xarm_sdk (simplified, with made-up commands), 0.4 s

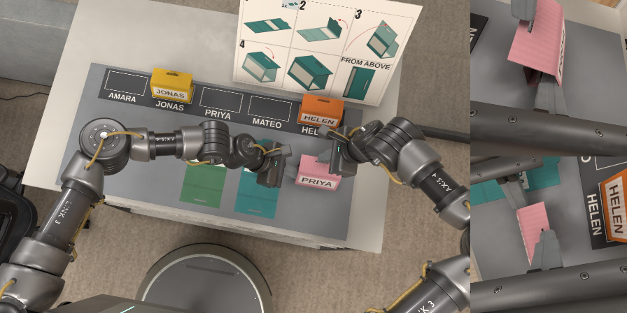R 534 -275 865, 1 34 -94, 100 -2 0, 0. L 493 -223 800, -3 -77 -64, -100 3 1, 0. Base. Camera 269 -106 1879, 22 5 -97, 17 -99 -1
right.set_servo_cartesian([533.8, -274.9, 865.4, -179.9, -19.9, 88.9])
right.set_gripper_position(0)
left.set_servo_cartesian([492.6, -222.8, 800.5, 179.3, -50.5, -91.3])
left.set_gripper_position(0)
base.move(0.0, 0.0, 0.0)

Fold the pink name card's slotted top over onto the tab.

right.set_servo_cartesian([535.9, -275.2, 855.6, -180.1, -20.0, 88.9])
left.set_servo_cartesian([490.1, -222.2, 794.3, 184.9, -49.8, -91.0])
left.set_gripper_position(2)
